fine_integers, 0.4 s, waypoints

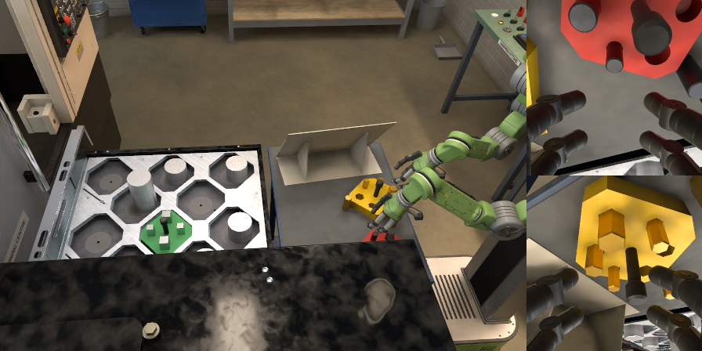R 464 -121 145, 50 -23 -84, 42 91 1, 56, tips 19 -36 147, 18 36 147, -18 36 146, -18 -35 146. L 599 75 144, 34 -17 -93, 46 89 1, 46, tips 18 31 146, 18 -31 146, -18 -31 146, -18 31 146. Base. Camera 1060 920 1302, -6 -68 -73, -100 6 2
46438,-12093,14489,5596,25060,-1592,5604,1851,-3618,14661,1842,3586,14684,-1842,3564,14632,-1842,-3519,14621,59933,7543,14386,6608,26845,-1179,4596,1849,3107,14645,1842,-3088,14642,-1842,-3059,14626,-1842,3052,14648,0,0,0

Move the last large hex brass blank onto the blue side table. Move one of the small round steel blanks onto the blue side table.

47751,-12851,9941,5588,25055,-1610,4570,1851,-3118,14661,1842,3086,14684,-1842,3064,14631,-1842,-3019,14621,60151,7556,9736,6613,26860,-1194,3611,1849,2607,14645,1842,-2588,14642,-1842,-2659,14626,-1842,2552,14648,0,18,3
